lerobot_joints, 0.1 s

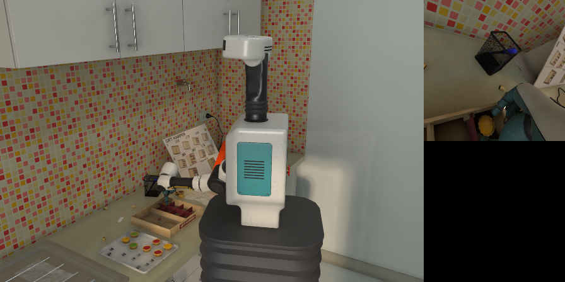R joints 24 28 54 -7 -60 61, 483 -577 39, 0 0 -100, 40 -92 0, 23, tips 16 20 124, 15 73 125, 6 44 67, -10 41 60, -21 40 54. Torso joints 438. Base. Camera -94 1020 860, 20 -94 -29, -98 -20 -2
{"j1.pos": 24.0, "j2.pos": 28.1, "j3.pos": 53.8, "j4.pos": -6.6, "j5.pos": -59.8, "j6.pos": 61.4, "grip.pos": 24, "thumb_x.pos": 15.7, "thumb_y.pos": 20.4, "thumb_z.pos": 124.2, "index_x.pos": 14.7, "index_y.pos": 73.2, "index_z.pos": 125.4, "middle_x.pos": 6.5, "middle_y.pos": 44.4, "middle_z.pos": 67.1, "ring_x.pos": -9.6, "ring_y.pos": 41.0, "ring_z.pos": 60.2, "little_x.pos": -21.5, "little_y.pos": 40.0, "little_z.pos": 54.1, "t1.pos": 438.0, "forward.pos": 0.0, "left.pos": 0.0, "turn_left.pos": 0.0}

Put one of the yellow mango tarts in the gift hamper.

{"j1.pos": 24.0, "j2.pos": 28.2, "j3.pos": 54.2, "j4.pos": -6.5, "j5.pos": -60.1, "j6.pos": 61.3, "grip.pos": 25, "thumb_x.pos": 16.0, "thumb_y.pos": 20.8, "thumb_z.pos": 124.2, "index_x.pos": 14.7, "index_y.pos": 74.6, "index_z.pos": 125.5, "middle_x.pos": 6.5, "middle_y.pos": 44.4, "middle_z.pos": 67.1, "ring_x.pos": -9.7, "ring_y.pos": 41.1, "ring_z.pos": 60.1, "little_x.pos": -21.3, "little_y.pos": 40.0, "little_z.pos": 53.9, "t1.pos": 438.0, "forward.pos": 0.1, "left.pos": 0.1, "turn_left.pos": 0.0}
